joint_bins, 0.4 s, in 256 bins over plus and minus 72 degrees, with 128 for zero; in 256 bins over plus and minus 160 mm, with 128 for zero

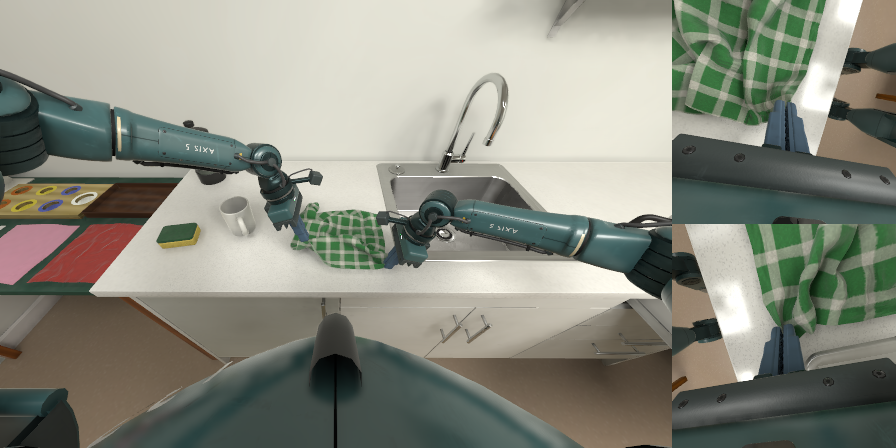R joints 69 46 -89 101 -98 64 -36, 449 -141 926, 3 30 -95, 100 -1 3, 2. L joints 107 25 -128 89 -53 51 -46, 480 81 1000, -9 -30 -95, -100 1 10, 2. Torso joints 492. Base. Head 0 46. Camera 109 0 1422, 70 0 -72, 0 -100 0

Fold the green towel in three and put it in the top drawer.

138 132 133 136 135 139 132 0 137 135 130 143 116 124 139 4 128 128 128 128 128 128
